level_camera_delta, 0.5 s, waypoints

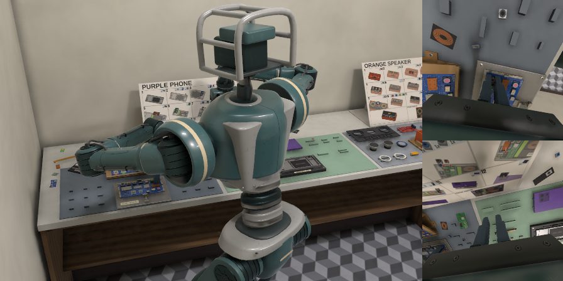R 57 793 1651, -1 100 0, 96 1 27, 15. L -195 926 1403, 0 100 0, 27 0 -96, 7. Base. Camera 953, 0 48 88, 100 -1 0

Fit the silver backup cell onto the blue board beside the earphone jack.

L500504500500500500493 B500500500
